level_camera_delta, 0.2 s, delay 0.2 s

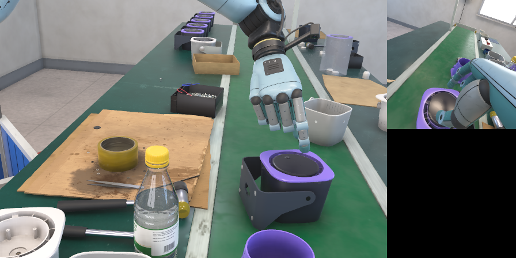R 210 295 662, 31 94 -13, -17 -8 -98, 33, tips 23 16 148, 25 90 149, 6 45 78, -12 49 68, -26 49 62. Camera 448, 2 40 92, 100 -5 0

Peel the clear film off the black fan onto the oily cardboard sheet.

R496507498510538508501t500499501i500500500m500503498r500500500l501500500
